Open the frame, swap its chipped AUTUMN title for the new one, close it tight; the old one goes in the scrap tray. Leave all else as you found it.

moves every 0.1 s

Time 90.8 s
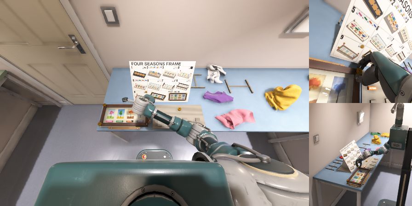C562 R485665336500600501533500594021t515529624i523564625m506565625r490540566l479540559e551625275 E500562

R499499498500494500500t501506498i500497499m500497499r500500499
R499499498500489500500t501515495i499493498m500493497r500500497l500500498
R500500499500480499500t502523491i498489496m499489495
R499499499500470499500t502521492i498489496m499489495r500500497l501500497
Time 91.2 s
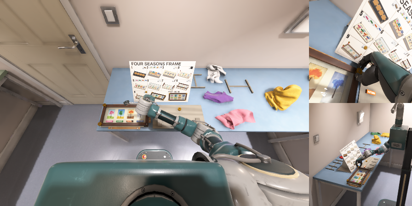C562 R485665336500600500516500599016t516533623i523563625m506564625r490540564l478540558e557624275 E500562

R500499498500460500500t500514496i499492498m500492497r500500497e542480512
R500499498500452500500t499516495i499491497m500491497l501501498
R501499497500449500500t500518494i499489497m500490497r500500497l501501498
R501500497500449500500t500521492i499488496m500488495l500500498
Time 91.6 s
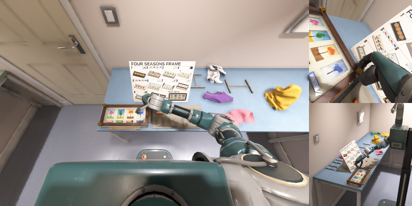C562 R486665336501600500443500582015t516533623i523563625m506565625r490540560l479540555e574614281 E500562

R501500497500451500500r500501497l500500498e526459531
R500500498500454500500l500500498
R501500499499458500500r500501498l500501498
R501500499499461500500
